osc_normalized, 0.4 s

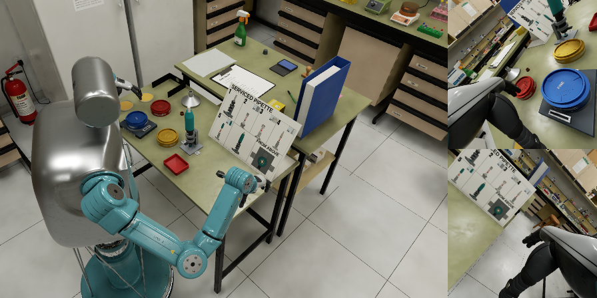R 550 -199 207, 0 0 -100, 92 39 0, 96, tips 15 -12 123, 21 106 124, 4 106 125. L 195 623 108, 1 -1 -100, -100 -2 -1, 96, tips 15 17 121, 21 -112 121, 4 -113 122. Base. Camera 169 -858 1226, 25 65 -72, 95 -32 4

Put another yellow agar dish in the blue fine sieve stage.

[0.000, 0.000, 0.000, 0.000, 0.000, 0.000, -1.00, 0.000, 0.000, 0.000, 0.000, 0.000, 0.000, 0.000, 0.000, 0.000, -0.098, 0.429, -0.154, 0.006, 0.008, 0.010, -1.00, -0.001, 0.005, -0.006, 0.000, 0.023, 0.020, 0.000, 0.039, 0.025, 0.000, 0.000, 0.000]
